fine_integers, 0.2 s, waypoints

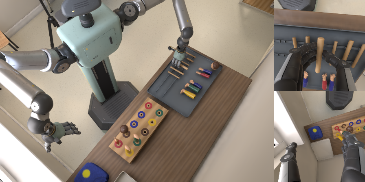R 431 -440 463, 0 0 -100, 0 100 0, 126, tips 0 -75 145, 23 74 147, 0 74 147, -23 74 147. L 328 451 49, 2 -6 -100, -22 97 -6, 12, tips 0 16 145, 23 -14 147, 0 -14 147, -23 -14 146. Base. Camera 882 -292 1454, -37 24 -90, 64 76 -6
43110,-43976,46288,-12,-31394,3,12610,0,-7532,14508,2303,7366,14673,0,7366,14673,-2303,7366,14673,32824,45086,4927,-3488,31096,-915,1198,0,1609,14486,2303,-1359,14651,0,-1359,14671,-2303,-1403,14644,0,0,0

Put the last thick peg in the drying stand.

43105,-43978,46289,-13,-31396,6,12610,0,-7528,14510,2303,7360,14675,0,7360,14675,-2303,7360,14675,33892,42997,7045,-4609,31486,-2156,0,0,716,14171,2303,-909,14516,0,-819,14465,-2303,-982,14518,15,-16,-4
